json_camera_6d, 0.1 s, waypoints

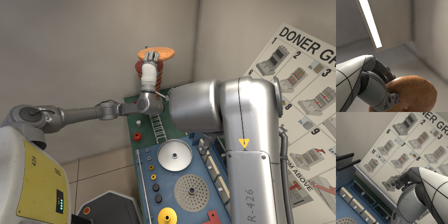R 143 76 442, 4 66 75, 88 -37 28, 104, tips 9 -10 133, 25 112 135, 7 113 135, -11 113 131. L -58 -251 755, 10 -75 66, 3 66 75, 13, tips 16 -36 133, 26 -65 135, 6 -65 135, -11 -65 131. Base. Camera 899, -4 -66 -75
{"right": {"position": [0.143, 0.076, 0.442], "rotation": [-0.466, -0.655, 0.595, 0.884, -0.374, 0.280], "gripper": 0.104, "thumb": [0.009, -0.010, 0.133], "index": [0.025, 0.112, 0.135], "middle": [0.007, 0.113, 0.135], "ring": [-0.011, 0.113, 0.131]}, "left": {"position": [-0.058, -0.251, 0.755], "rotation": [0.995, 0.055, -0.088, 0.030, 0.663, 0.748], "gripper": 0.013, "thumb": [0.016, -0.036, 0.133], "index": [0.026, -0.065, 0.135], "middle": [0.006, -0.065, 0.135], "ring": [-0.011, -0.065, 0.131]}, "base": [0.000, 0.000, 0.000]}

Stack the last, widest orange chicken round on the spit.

{"right": {"position": [0.143, 0.076, 0.441], "rotation": [-0.466, -0.654, 0.596, 0.884, -0.375, 0.279], "gripper": 0.104, "thumb": [0.009, -0.010, 0.133], "index": [0.025, 0.112, 0.135], "middle": [0.007, 0.113, 0.135], "ring": [-0.011, 0.114, 0.131]}, "left": {"position": [-0.088, -0.310, 0.773], "rotation": [0.995, 0.097, -0.013, -0.037, 0.496, 0.867], "gripper": 0.000, "thumb": [0.016, -0.072, 0.117], "index": [0.022, -0.045, 0.126], "middle": [0.006, -0.053, 0.129], "ring": [-0.011, -0.058, 0.129]}, "base": [0.000, 0.000, 0.000]}
